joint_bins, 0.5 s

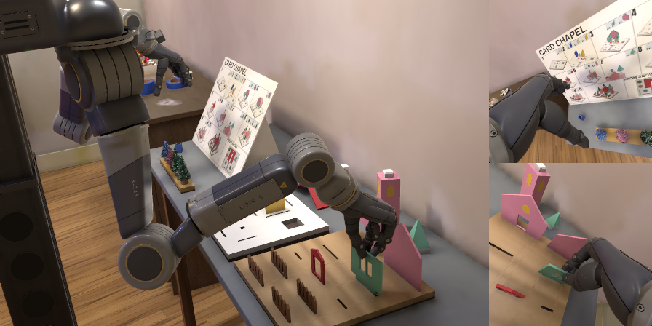R joints 74 21 -53 101 28 -77 -15, 465 -359 83, 0 1 -100, 100 0 0, 0, tips 15 37 125, 24 51 126, 7 53 125, -10 42 58, -21 41 52. L joints 99 39 -49 120 42 -101 4, 331 469 224, 0 0 -100, -91 -43 0, 96, tips 15 12 123, 21 -106 124, 4 -106 125, -13 -107 122, -28 -104 102. Torso joints 616. Base. Camera -2 -1113 635, 29 88 -39, 93 -35 -9

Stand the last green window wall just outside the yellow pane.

125 133 130 132 130 122 133 0 128 128 128 128 128 128 128 128 128 128 128 128 128 128 128 128 128 128 128 128 128 128 255 128 128 128 128 128 128 128 128 128 128 128 128 128 128 128 128 128 128 128
